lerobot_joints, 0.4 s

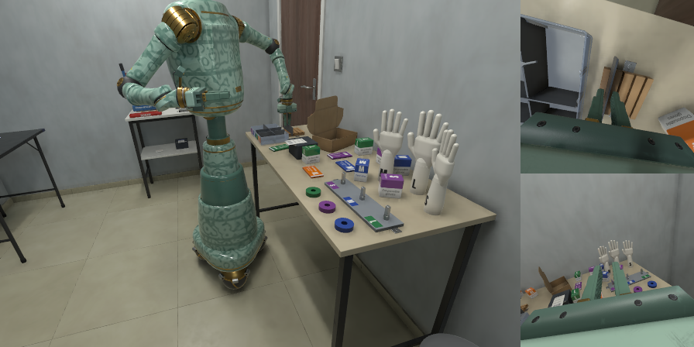R joints -46 18 44 123 142 -49 104, 286 -416 377, 94 33 1, 33 -94 1, 20. L joints 58 64 -115 97 70 -46 8, 279 389 65, 0 -1 -100, 82 57 0, 14. Torso joints 522. Base. Camera 718 -1253 525, -33 84 -43, 94 34 -5
{"right_j1.pos": -45.6, "right_j2.pos": 17.7, "right_j3.pos": 43.6, "right_j4.pos": 123.1, "right_j5.pos": 142.3, "right_j6.pos": -48.7, "right_j7.pos": 104.3, "right_grip.pos": 18, "left_j1.pos": 57.8, "left_j2.pos": 64.4, "left_j3.pos": -115.5, "left_j4.pos": 97.4, "left_j5.pos": 70.0, "left_j6.pos": -45.5, "left_j7.pos": 8.4, "left_grip.pos": 13, "t1.pos": 521.5, "forward.pos": 0.0, "left.pos": 0.0, "turn_left.pos": 0.0}

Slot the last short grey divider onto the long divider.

{"right_j1.pos": -45.6, "right_j2.pos": 17.7, "right_j3.pos": 43.6, "right_j4.pos": 123.1, "right_j5.pos": 142.3, "right_j6.pos": -48.7, "right_j7.pos": 104.3, "right_grip.pos": 18, "left_j1.pos": 56.3, "left_j2.pos": 62.7, "left_j3.pos": -115.4, "left_j4.pos": 94.9, "left_j5.pos": 69.4, "left_j6.pos": -43.8, "left_j7.pos": 8.0, "left_grip.pos": 13, "t1.pos": 521.6, "forward.pos": 0.0, "left.pos": 0.0, "turn_left.pos": 0.0}
